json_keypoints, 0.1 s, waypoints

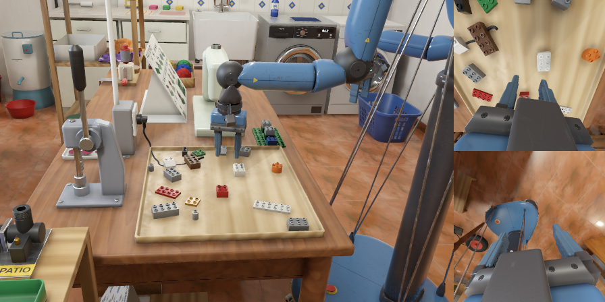R 253 -222 882, 0 0 -100, 0 -100 0, 94. L 336 459 849, 1 -1 -100, -85 -53 0, 44. Base. Camera -331 1268 1353, 58 -69 -43, -76 -65 4
{"right": {"points": [252.7, -222.3, 1001.5, 252.8, -165.2, 881.6, 252.8, -279.2, 881.5]}, "left": {"points": [335.0, 460.8, 969.3, 308.7, 442.7, 849.3, 362.8, 476.2, 849.3]}, "base": [0.0, 0.0, 0.000]}

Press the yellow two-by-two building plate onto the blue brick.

{"right": {"points": [252.8, -222.1, 1001.0, 252.9, -165.1, 881.0, 252.9, -279.1, 881.0]}, "left": {"points": [326.4, 524.3, 965.0, 298.9, 508.7, 845.0, 354.7, 539.3, 845.1]}, "base": [-0.2, -0.3, 0.001]}
